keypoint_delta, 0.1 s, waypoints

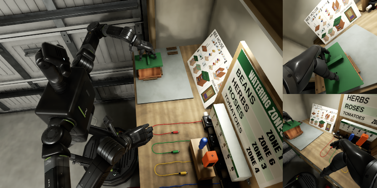R -96 758 335, -16 87 47, 95 0 32, 96, tips 15 -12 123, 21 106 124, 4 106 125, -13 107 122, -28 104 102. L -35 851 894, 3 100 0, -100 3 -9, 61, tips 15 5 125, 17 -98 126, 5 -43 79, -10 -41 61, -21 -39 55. Base. Camera 1015, -8 81 58, 100 9 0

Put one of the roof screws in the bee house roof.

R499500500t500500500 L500500500490500499510500501t500507498i498493497m501499495r500500503l500500503 B500500500
